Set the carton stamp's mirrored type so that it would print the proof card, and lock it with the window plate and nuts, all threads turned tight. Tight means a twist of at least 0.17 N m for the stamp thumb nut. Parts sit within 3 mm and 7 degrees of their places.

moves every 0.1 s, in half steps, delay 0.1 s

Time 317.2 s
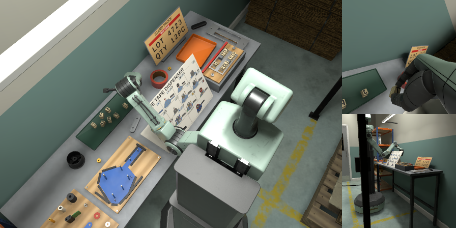C560 R446810468498600504509496600007t519537648i521573650m508554576r486552567e502810398

R599456571504474502500
R599456571504476502500
R601456571504478502500
R601454571502480502500
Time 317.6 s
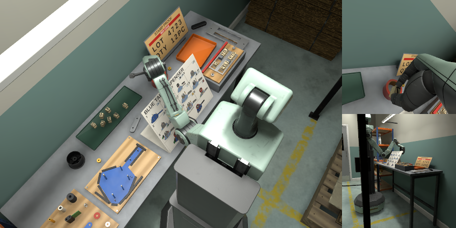C560 R468800484495600505489494599007t519537648i521573650m508554576r486552567e514811410

R601452569502480502500
R602452567502478502500
R604454565502478502500
R606456563502478502500
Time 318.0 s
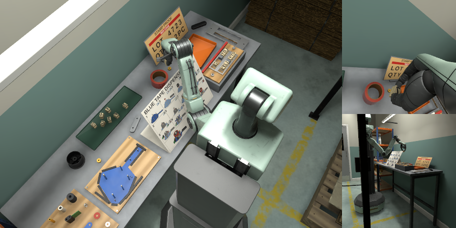C560 R490790500493600505472493596007t519537648i521573650m508554576r486552567e527806425

R606456561500476502500
R607454557500474500500
R609454556500474498500
R611456554500474496500
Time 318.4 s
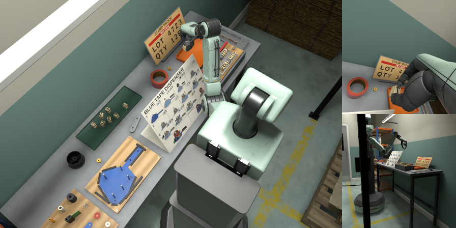C560 R516779516491600504452492587007t519537648i521573650m508554576r486552567e544796439

R611460550499474494500
R610476546499474494500
R604500543501474494500
R591540538503476494500
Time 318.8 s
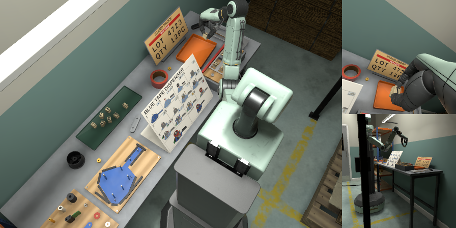C560 R538772525495600501437496577007t519537648i521573650m508554576r486552567e561782450

R575578532502480496500
R554608524500486496500
R537620516500492498500
R523628508502496498500
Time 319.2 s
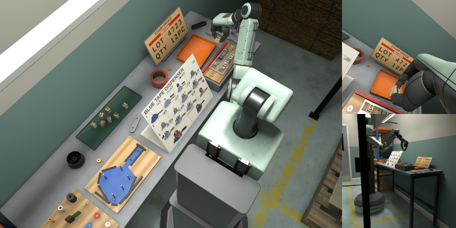C560 R555787533497600501425498566007t519537648i521573650m508554576r486552567e571782449

R514628505502498498500
R506624503502498498500
R502614500
R500590500
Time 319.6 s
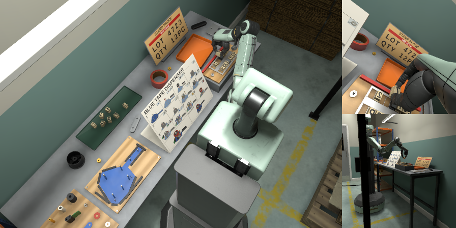C560 R559815534498600501423498564007t519537648i521573650m508554576r486552567e571792441

R500562500
R498532498
hold
hold
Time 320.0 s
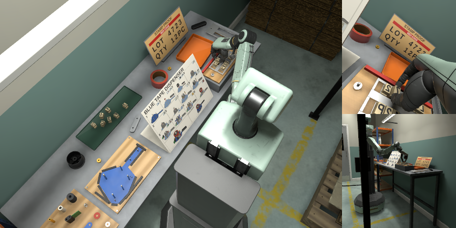C560 R559830534498600502423498564007t519537648i521573650m508554576r486552567e570797438

R500500500
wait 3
R500500498
R500500496498498500500
hold
